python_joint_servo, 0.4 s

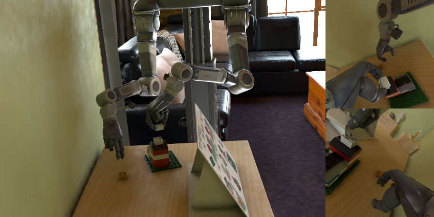R joints 2 20 19 74 22 -68 -53, 539 -250 65, 0 0 -100, 89 45 0, 44, tips 15 17 124, 24 76 125, 7 77 125, -10 40 67, -22 39 60. L joints 2 38 -48 80 33 -69 -8, 493 -84 172, 0 1 -100, -57 82 1, 25, tips 15 -25 124, 24 -66 125, 6 -65 125, -10 -41 57, -22 -41 51. Torso joints 649. Base. Camera 2005 336 777, -92 -24 -32, -23 97 -8
right.servo_j([0.040, 0.341, 0.335, 1.291, 0.392, -1.186, -0.918])
right.gripper.move(0.044)
right.move_thumb(0.015, 0.017, 0.124)
right.move_index(0.024, 0.076, 0.125)
right.move_middle(0.007, 0.077, 0.125)
right.move_ring(-0.010, 0.040, 0.067)
right.move_little(-0.022, 0.039, 0.060)
left.servo_j([0.037, 0.657, -0.834, 1.401, 0.575, -1.211, -0.146])
left.gripper.move(0.025)
left.move_thumb(0.015, -0.025, 0.124)
left.move_index(0.024, -0.066, 0.125)
left.move_middle(0.006, -0.065, 0.125)
left.move_ring(-0.010, -0.041, 0.057)
left.move_little(-0.022, -0.041, 0.051)
torso.move(0.649)
base.move(0.000, 0.000, 0.000)

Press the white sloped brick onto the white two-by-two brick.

right.servo_j([0.040, 0.340, 0.335, 1.292, 0.393, -1.187, -0.919])
right.move_thumb(0.015, 0.018, 0.124)
right.move_middle(0.007, 0.076, 0.125)
right.move_little(-0.021, 0.039, 0.060)
left.servo_j([0.033, 0.708, -0.814, 1.232, 0.731, -1.128, -0.380])
left.gripper.move(0.011)
left.move_thumb(0.018, -0.058, 0.111)
left.move_index(0.022, -0.049, 0.119)
left.move_middle(0.005, -0.047, 0.117)
left.move_ring(-0.010, -0.043, 0.056)
left.move_little(-0.022, -0.042, 0.051)
